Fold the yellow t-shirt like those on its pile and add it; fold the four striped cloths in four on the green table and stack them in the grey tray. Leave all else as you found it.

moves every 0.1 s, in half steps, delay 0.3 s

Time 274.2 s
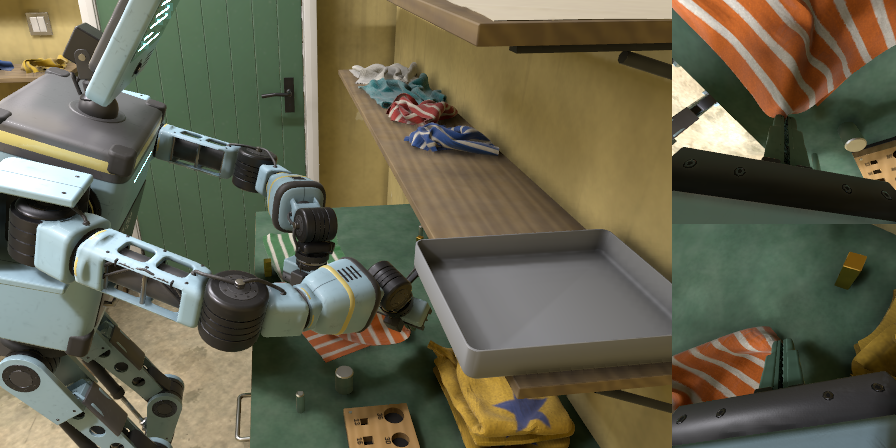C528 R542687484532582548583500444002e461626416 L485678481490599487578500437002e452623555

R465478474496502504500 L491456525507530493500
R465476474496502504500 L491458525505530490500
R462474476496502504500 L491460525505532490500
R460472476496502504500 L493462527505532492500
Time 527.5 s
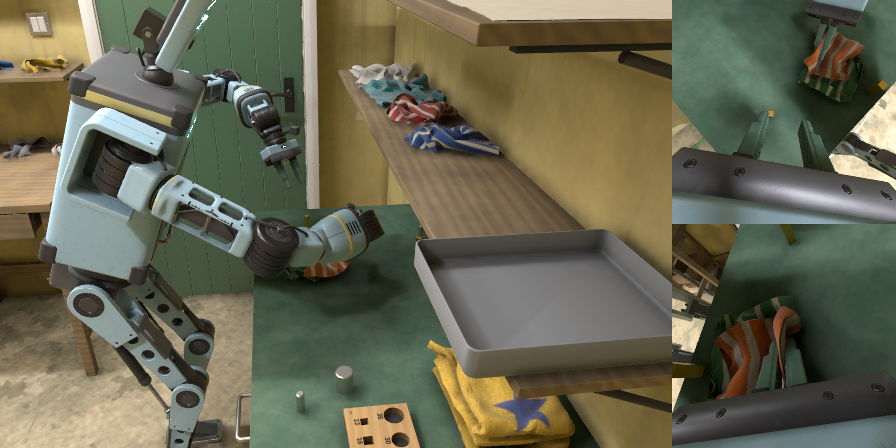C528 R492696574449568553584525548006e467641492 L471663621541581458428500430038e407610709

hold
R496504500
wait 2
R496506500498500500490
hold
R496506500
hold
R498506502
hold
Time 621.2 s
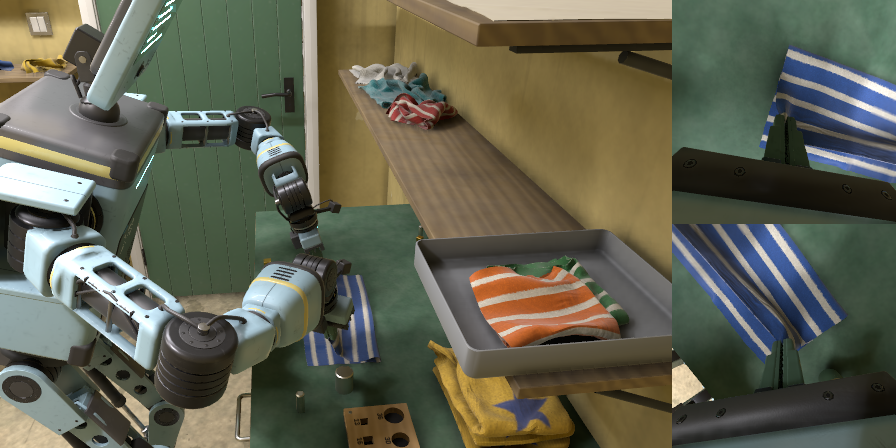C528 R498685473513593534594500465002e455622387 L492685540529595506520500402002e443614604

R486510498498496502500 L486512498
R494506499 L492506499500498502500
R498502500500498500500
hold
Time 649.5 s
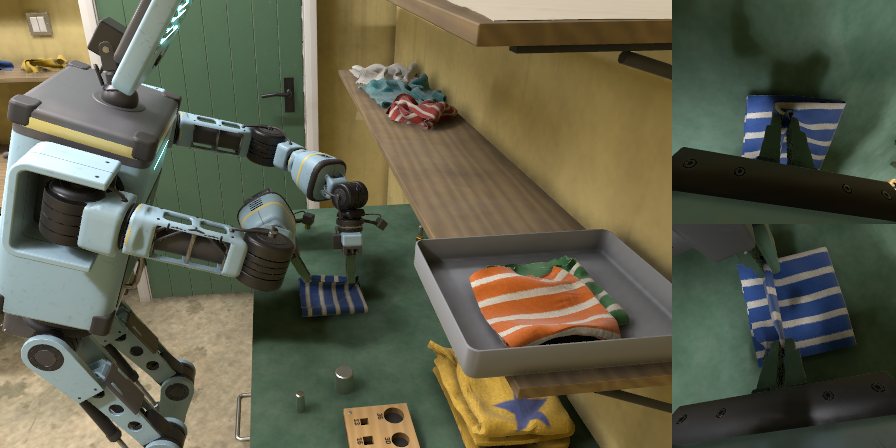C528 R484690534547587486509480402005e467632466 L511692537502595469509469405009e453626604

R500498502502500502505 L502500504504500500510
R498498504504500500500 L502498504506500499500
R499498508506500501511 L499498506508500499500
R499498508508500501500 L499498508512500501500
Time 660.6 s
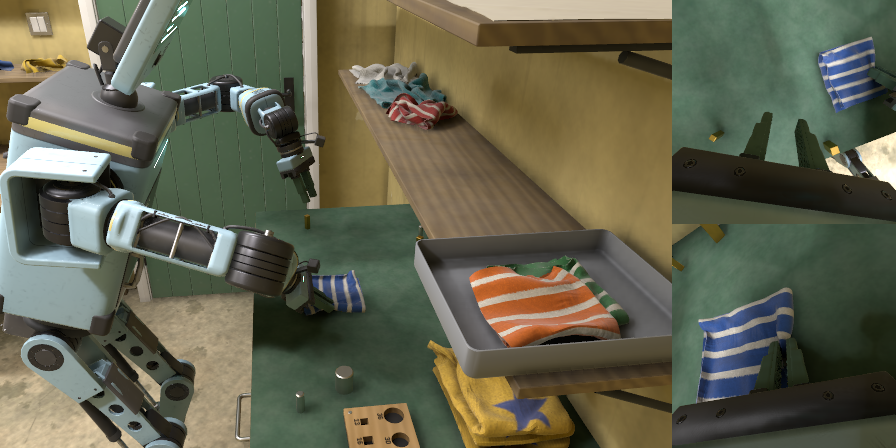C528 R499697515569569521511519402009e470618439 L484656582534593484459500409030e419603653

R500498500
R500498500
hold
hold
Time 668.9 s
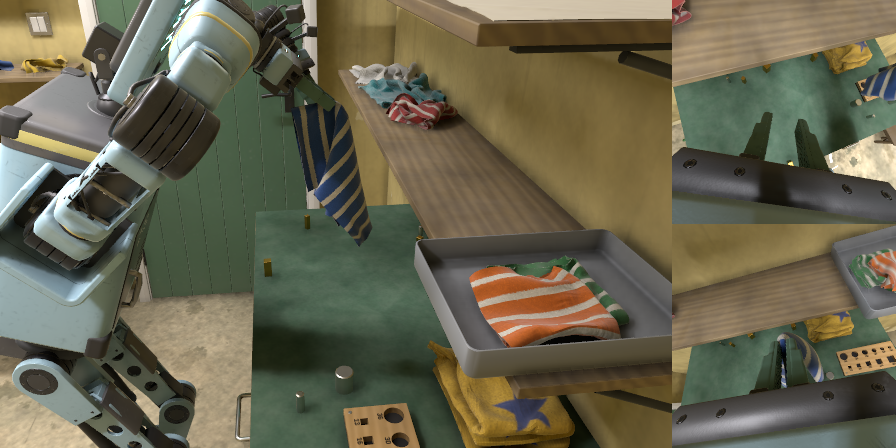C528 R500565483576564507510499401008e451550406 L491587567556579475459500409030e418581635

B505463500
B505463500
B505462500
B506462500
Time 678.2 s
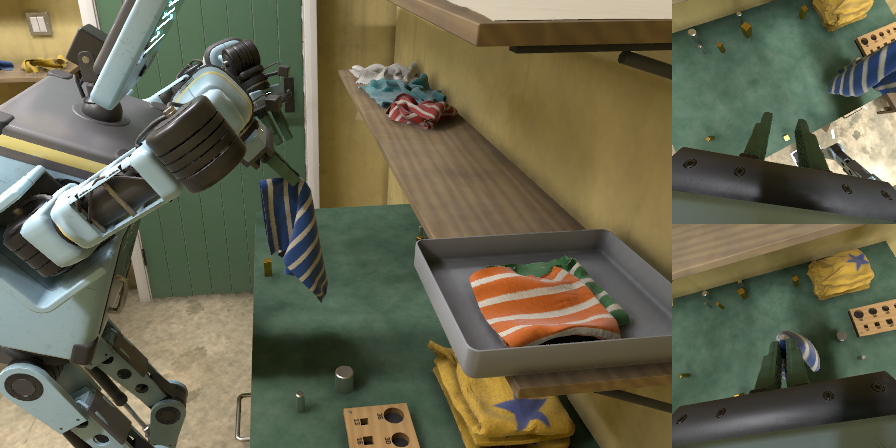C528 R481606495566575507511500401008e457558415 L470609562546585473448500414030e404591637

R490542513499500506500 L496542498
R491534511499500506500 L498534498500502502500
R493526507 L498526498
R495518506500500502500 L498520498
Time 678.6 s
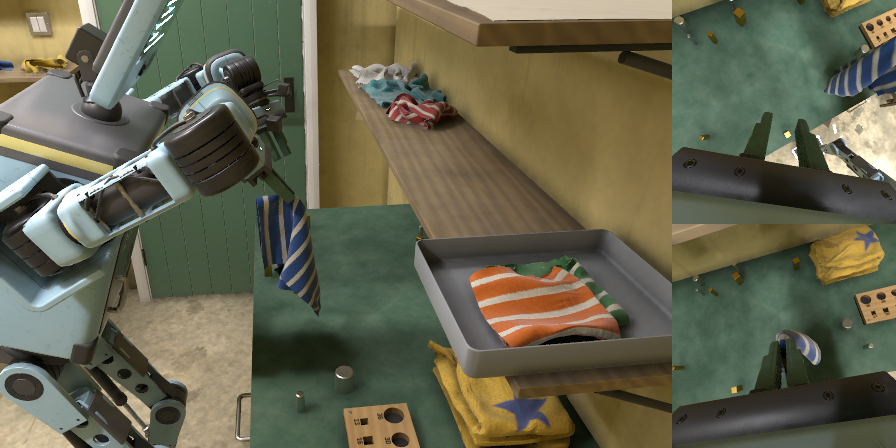C528 R478617498561579506511500401008e461562420 L468619561543586472446500416030e403593638

L498510500500502500500
L500502500
R500500500
L500500500
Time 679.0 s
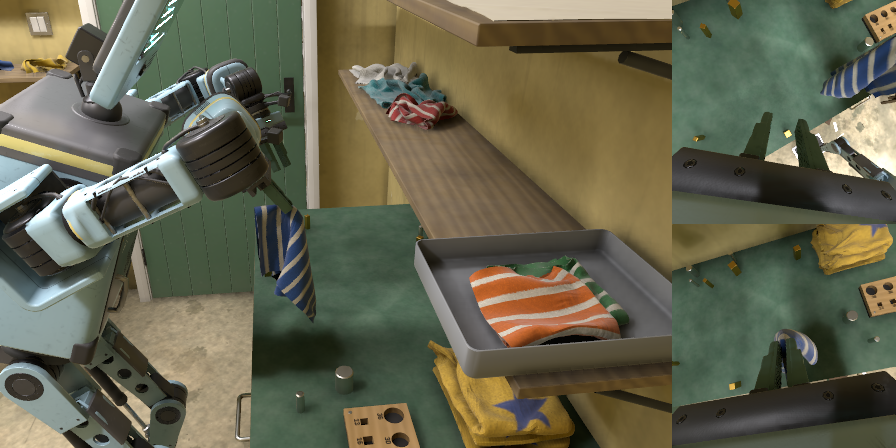C528 R477623500559581506510500401008e463565423 L468626561542586472445500417030e402595638

hold
hold
hold
hold
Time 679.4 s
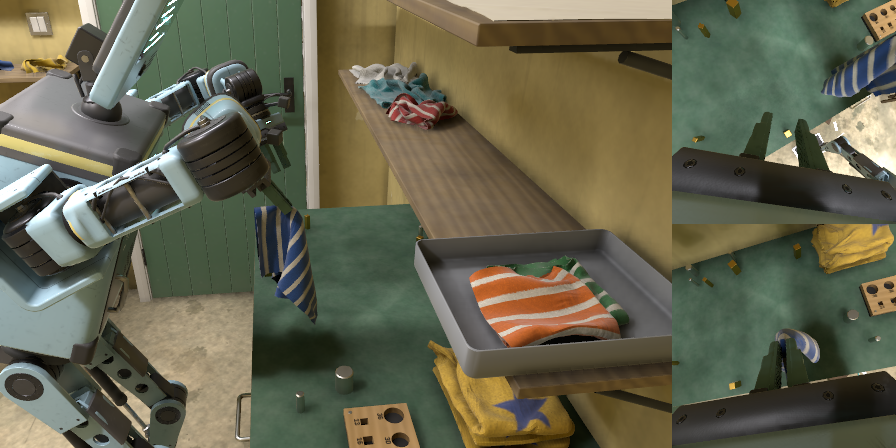C528 R477623500559581506510500401008e463565423 L468626561542586472444500417030e402595638

hold
hold
hold
hold
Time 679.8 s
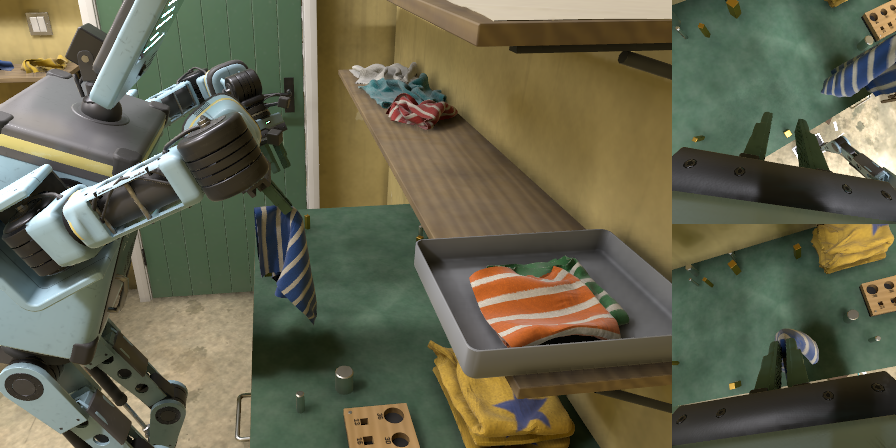C528 R477623500559581506511500401008e463565423 L468626561542586472444500417030e402595638

hold
hold
hold
hold
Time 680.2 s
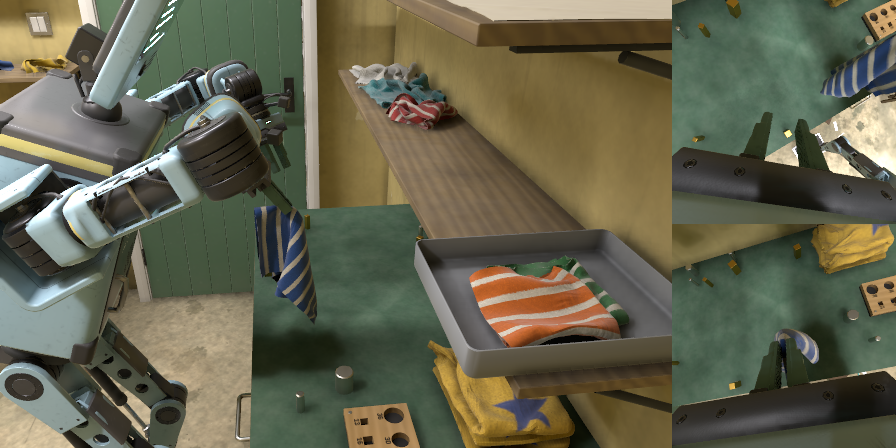C528 R477623500559581506511500401008e463565423 L468626561542586472444500417030e402595638

R502506500 L500502500
R506514501500500502500 L502504500
R510522501 L502508500
R512526501500500502500 L502510498502500500500
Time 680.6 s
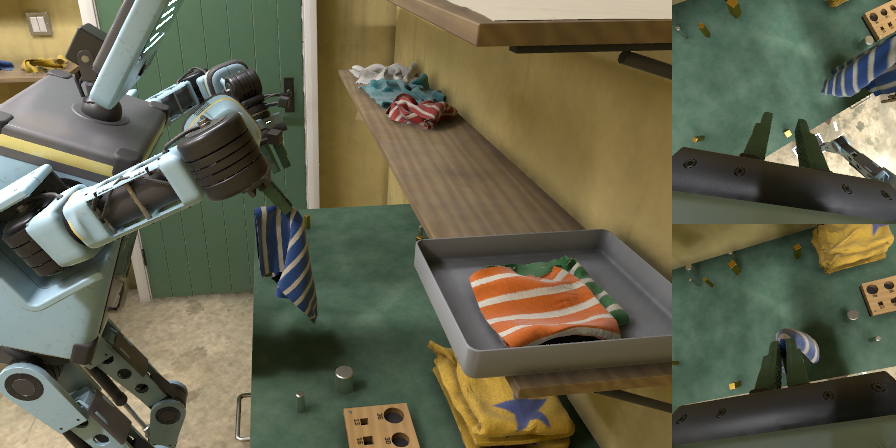C528 R477623500559581506511500401008e463565423 L468626561542586472444500417030e402595638

R518532502 L502514498
R522538502500500502500e510520499 L502516500
R526540503e510522501 L502520500
R528536503e510524501 L502520498
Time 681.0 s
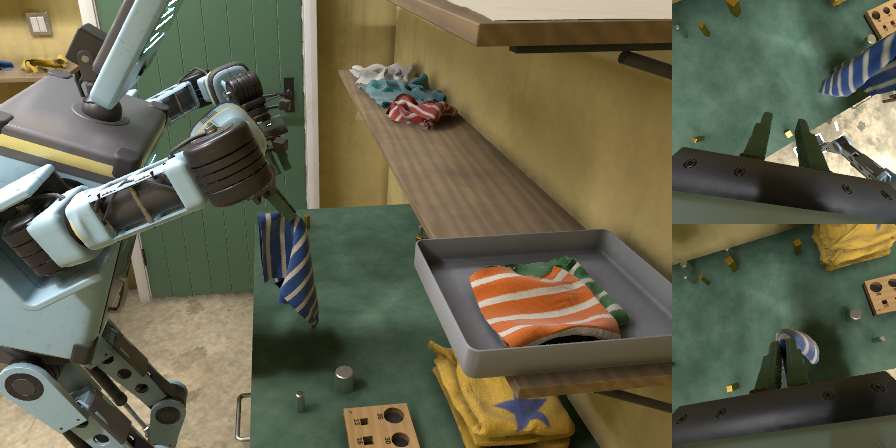C528 R479628501558582506510500401008e464568424 L468628561542587472444500417030e402596638

R532536504e510520501 L502522498
R534532506 L502518498
R534530506 L500518500
R534532506 L500522500
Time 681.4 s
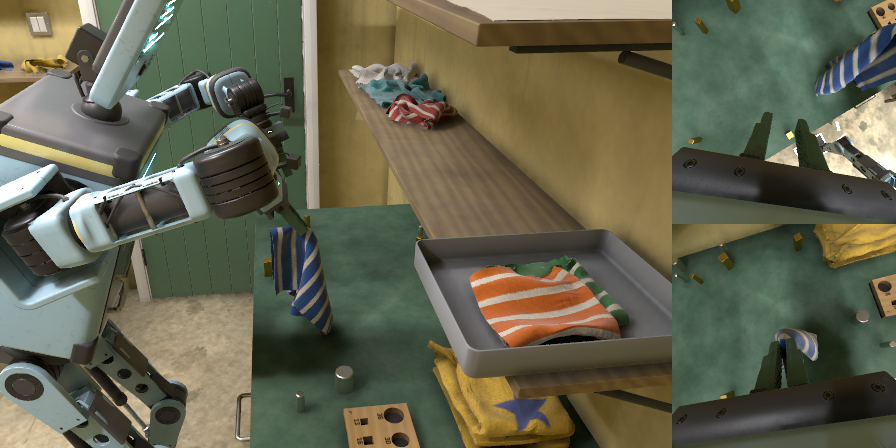C528 R485637501557582506510500401008e467573424 L469632561542587472444500417030e403597638

R534534506 L502520498
R532532506502498500500 L502520498
R532534506 L502520498
R532534504500500500500 L504518498
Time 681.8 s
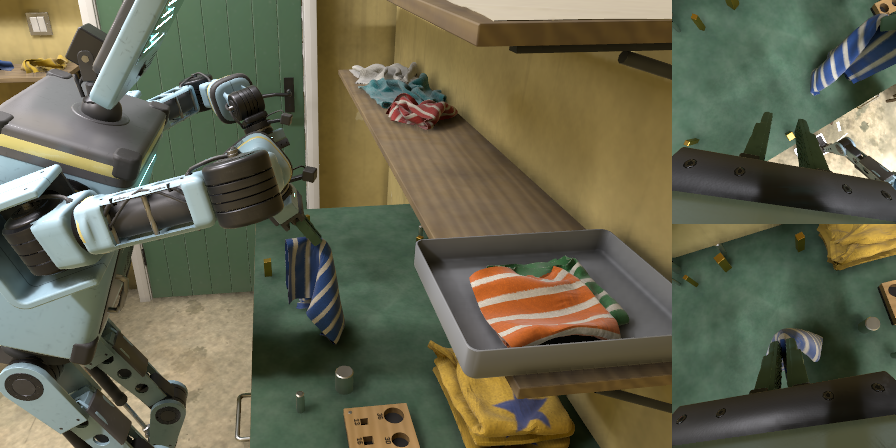C528 R493644502557582506510500401008e468578425 L469637560542587472444500417030e402599638

R532534506 L504518496
R532534506 L502518496
R532534504e505520511 L502518496
R532534504e505520513 L502520496
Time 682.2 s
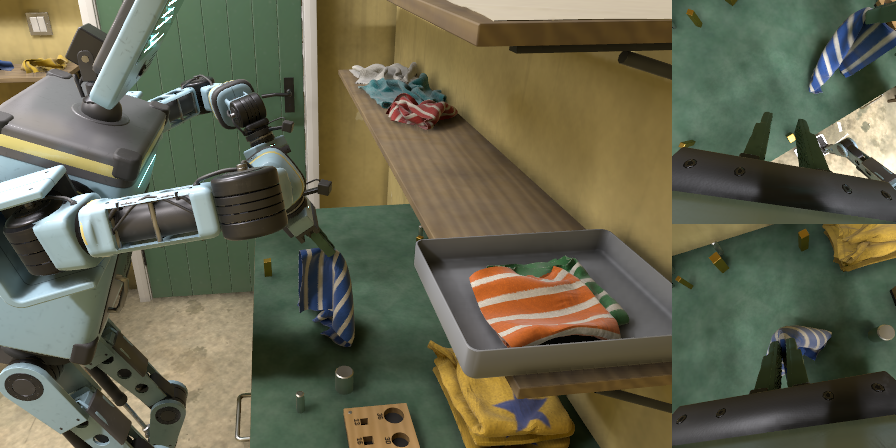C528 R500652504557582506511500401008e470584426 L470641560542587472444500417030e403601638

R532534506e505522513 L502520498
R532534506500498500500e503520506 L502518496
R532532506 L504518496
R534532504500496498500 L502522496
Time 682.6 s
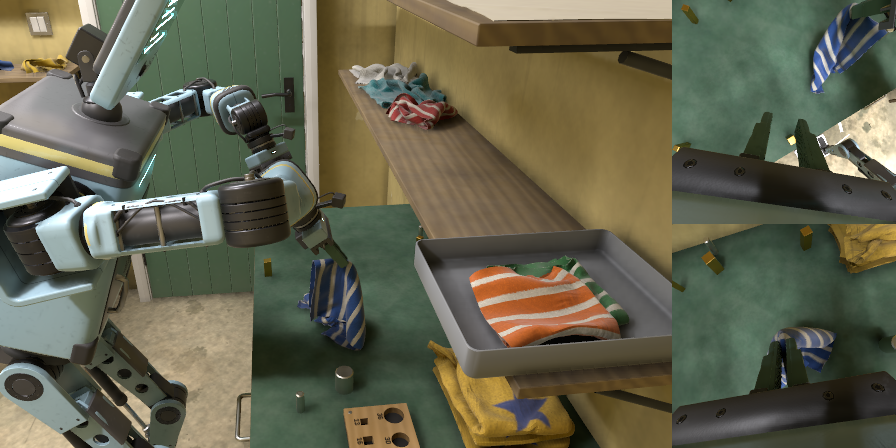C528 R507660504557582506511500401008e471589428 L470645559541587472444500417030e404602638

R534534506 L502522496
R534532506500496500500 L502520496
R534532506500496500500 L504520496
R536530504502496500500 L502520496
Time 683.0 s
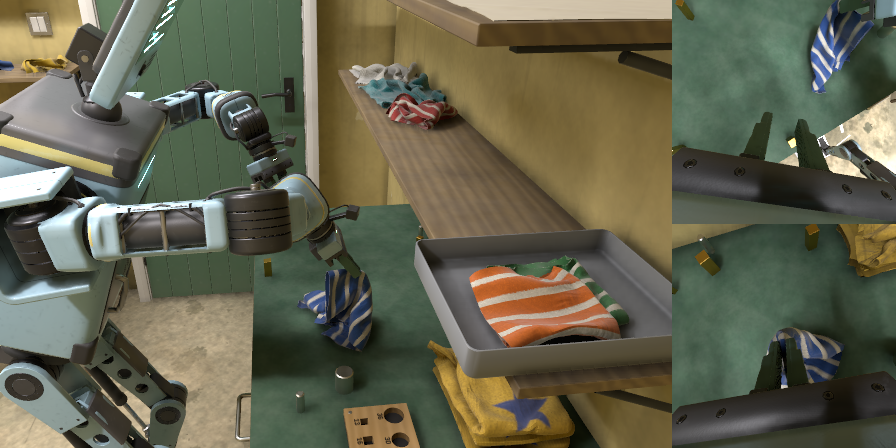C528 R514667505557582507513500401008e472594430 L471649558542587472444500417030e405604638

R536532504500496500500 L503520494e509500495
R534530506500494500500 L503518494
R534530506500494500500 L504516496
R536532504500494498500 L504518496
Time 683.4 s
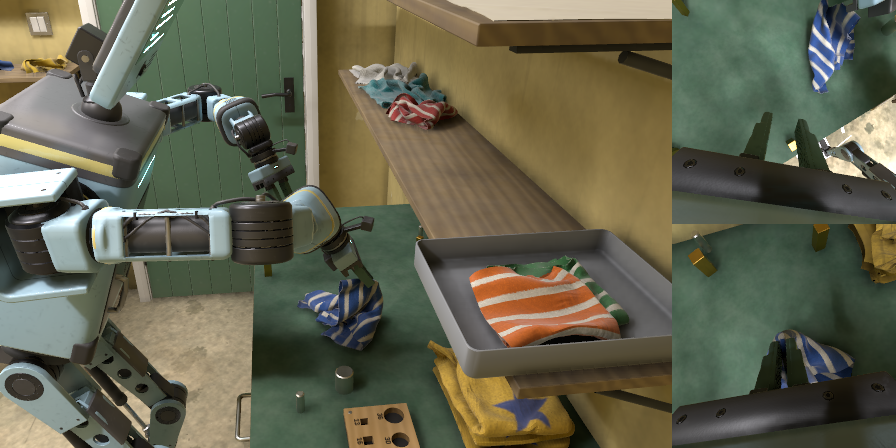C528 R522674507556582509515500401008e473599432 L472654558542587472444500417030e406606637

R536530506500494498500 L505518494
R534528506500494500500 L505516494
R532524506500494500500 L503512494
R526522505500494500500 L502510496
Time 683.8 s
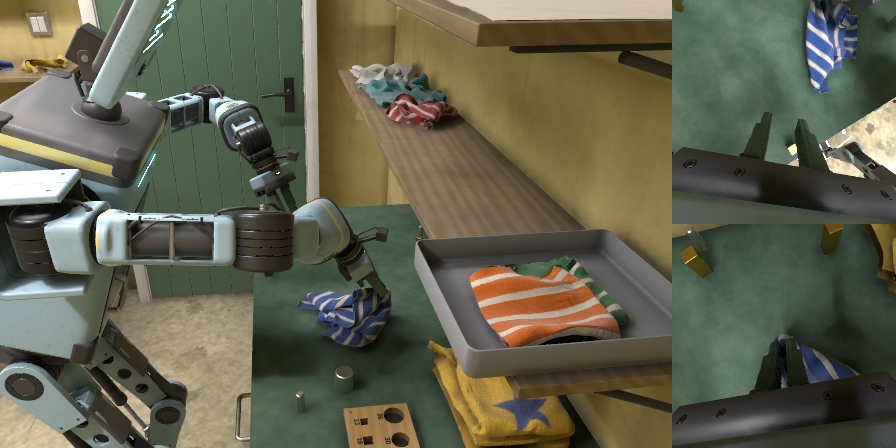C528 R530681508556582511520500402008e473605435 L473658556542587472444500417030e408606636

R518516502 L502508496
R512510501500498498500 L500506498
R508504501
hold
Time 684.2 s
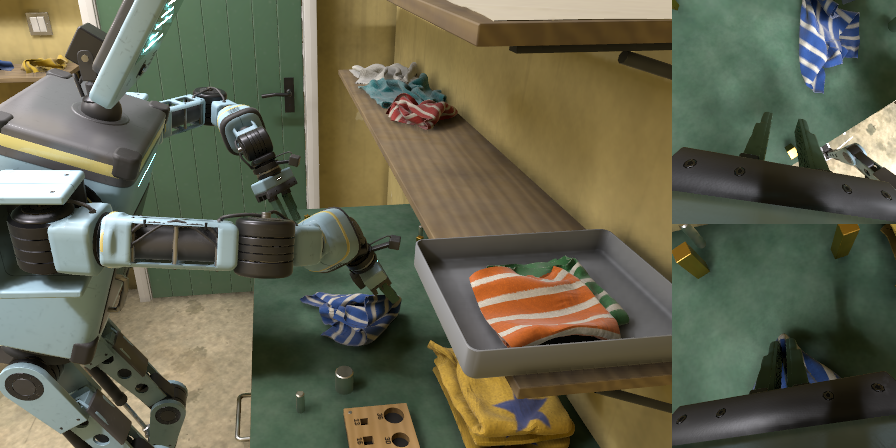C528 R536686509555582513524500403008e472610439 L474660555542587472444500417030e409608636

R500500500 L500500500
hold
R500500500500500500510
hold
hold
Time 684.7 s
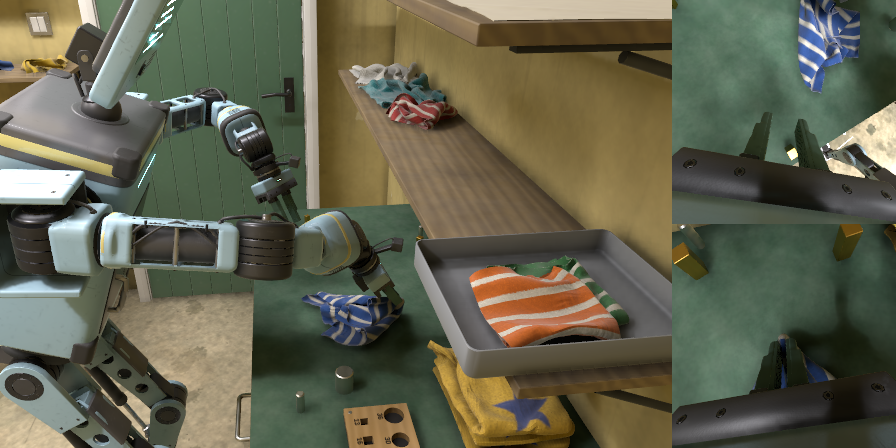C528 R537687509556582514524500403008e472611440 L473661555542587472444500417030e410608636

hold
R500500500500500500510
hold
hold
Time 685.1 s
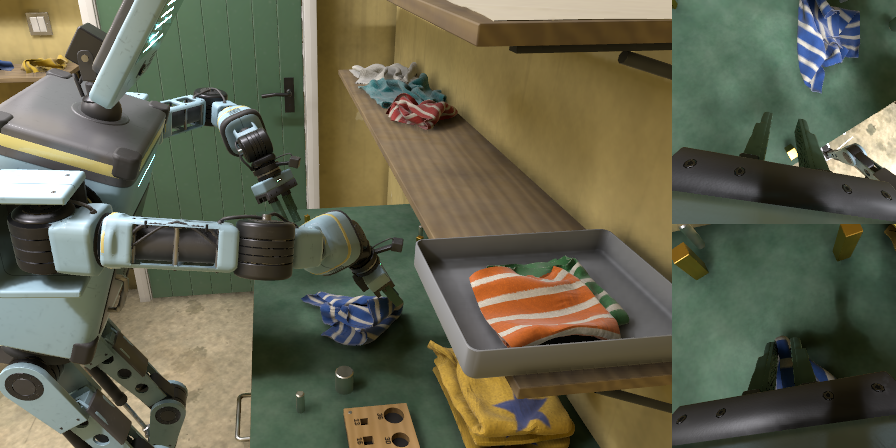C528 R537687509556582514524500403018e472611440 L474661555542587472444500417030e410608635

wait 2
R498492500e502488500 L502504496500498502500
R496484500500500500503 L503506492500494502500
R492474499 L503512488502492502500
R488468497500498502500 L506518481502490502500
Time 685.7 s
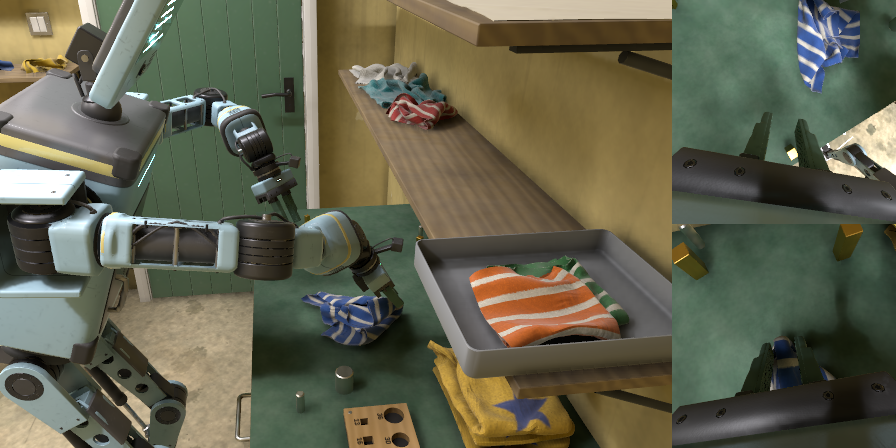C528 R537687509556582514524500403028e472611440 L474661555542587472444500417030e410608635

R479464490500490504500 L507526471502488502500
R468466480500484504500 L508532463500486502500
R461470473500482504500 L508532461500486500500
R459476469500482504500 L508530463502486500500e544520469
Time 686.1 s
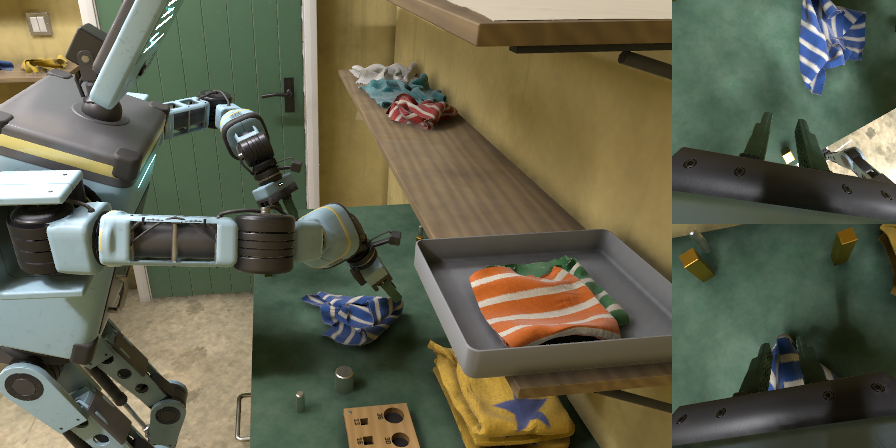C528 R536682509555582514525500403031e472607438 L475664553542588475449500414030e414610633

R457482469500482504500 L508530465502486500500e544518465
R455488469500484504500 L510532463500486500500e540522462
R451494472498482504500 L510534461500488502500
R450500476498482504500e490482461 L510532461500488500500
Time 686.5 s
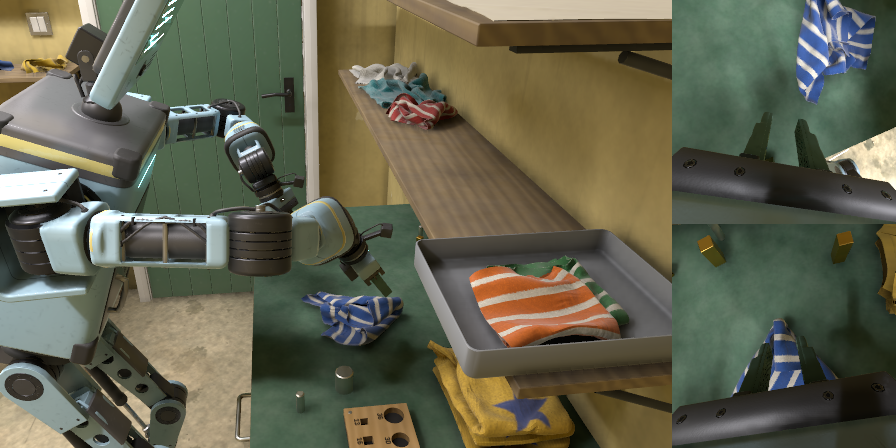C528 R528675503551584521537500407031e472601426 L476671544543588480458500409030e424615626

R448512478497484506500 L510532461500488500500
R448518480497484506500 L514530463500490500500
R452524483498484504500 L514528467500492500500
R453530485498486504500 L514526469500492500500
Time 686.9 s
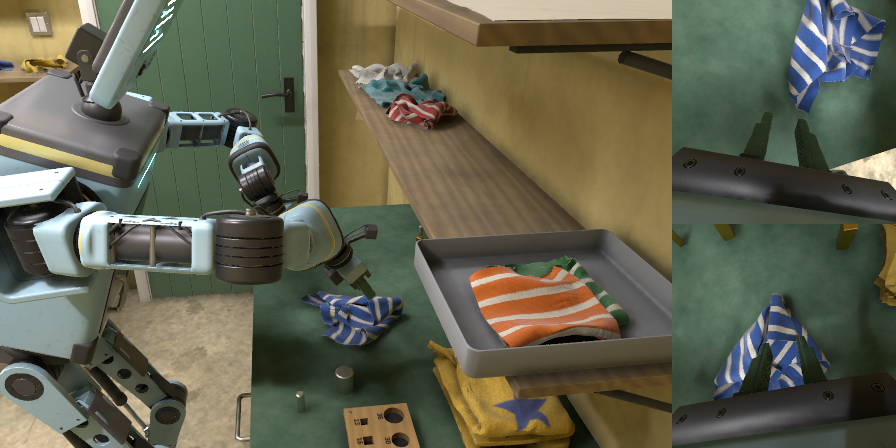C528 R517674497546585526550500413031e470597415 L479678536544588485468500405030e432620618

R455536487498486504500 L513524471500492500500
R459538489498488504500e497512490 L513520475500494500500
R467534492498490504500 L510516481500496500500
R472528495500492502500 L508514487500496500500
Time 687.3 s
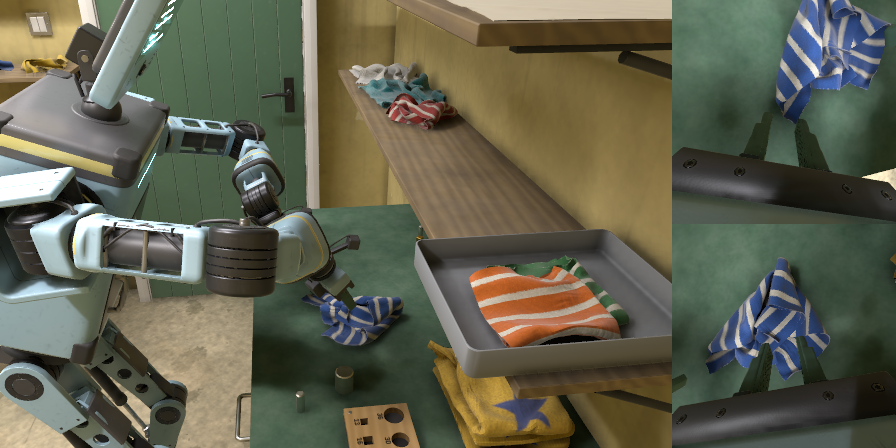C528 R507679493540587530559500419031e469598409 L482684528545588488475500403030e438626609

R478524496500494502500 L507510491500496500500
R486516496 L505506492
R494508499500498500500
hold
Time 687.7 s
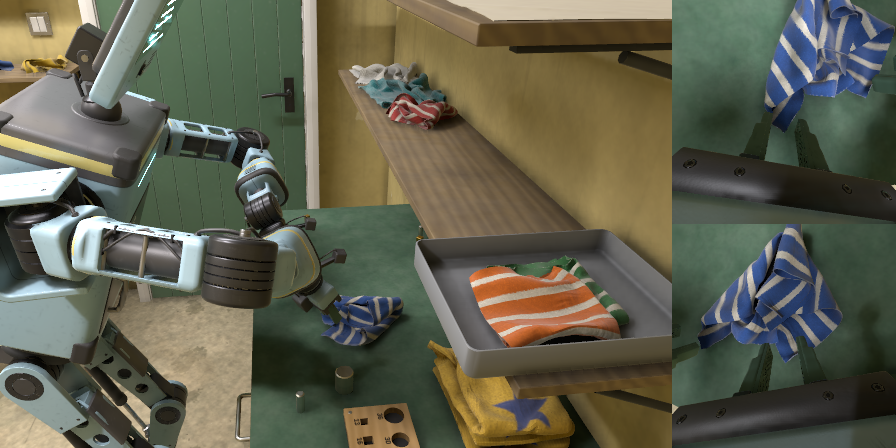C528 R499686492535588531566501424031e468601407 L484688524545589490479500402030e441629604

L500500500
hold
hold
R500504500 L500504500
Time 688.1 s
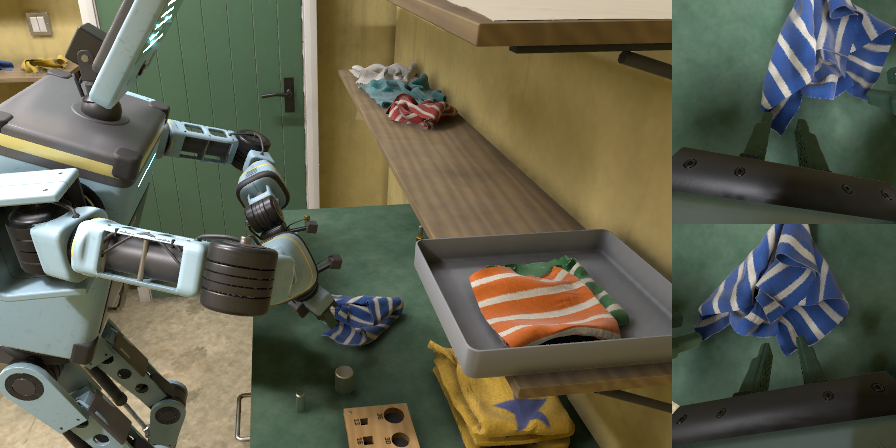C528 R497689491535588532567501426031e468603407 L485689523545589490479500402030e441630603

R498508500498500500500 L500508500502500498500
R498512500 L498512500
R498516500498500498500 L496514500e502502496
R498520498498500498500 L498518500502500500500
R496524498496500498500e503510508 L498520498502500498500
R498522498 L496520498502500498500
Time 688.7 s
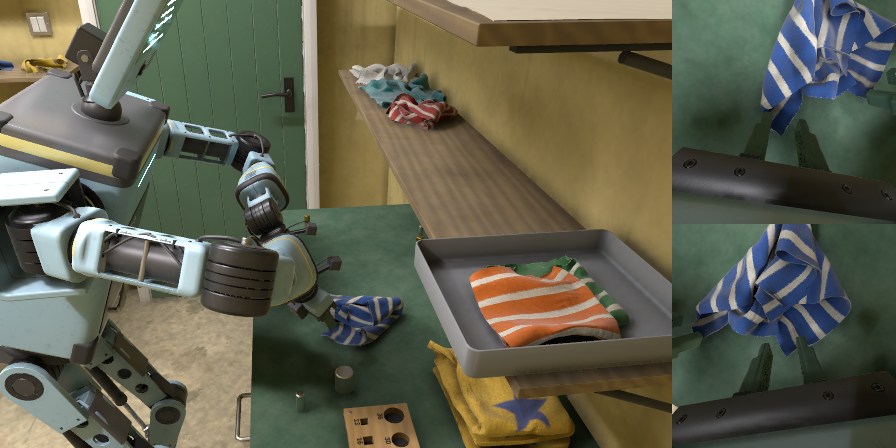C528 R497690491535588531567500426031e468604407 L485690523546588491479501402030e441631602

R498518500498500498500 L498518500
R498512500 L500512500502500500500
R500510500 L498508498502500500500
L498504498
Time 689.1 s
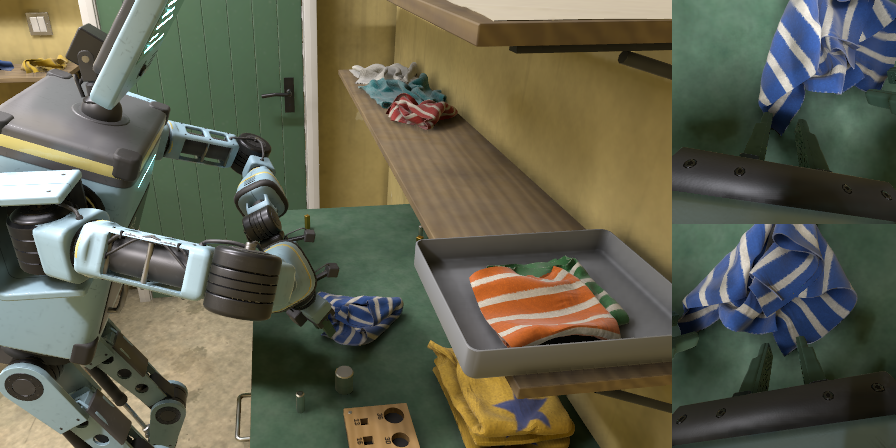C528 R496695491536589529567497426031e468607409 L484695523547588492479502402030e441632601

hold
hold
hold
R498502500 L500502500
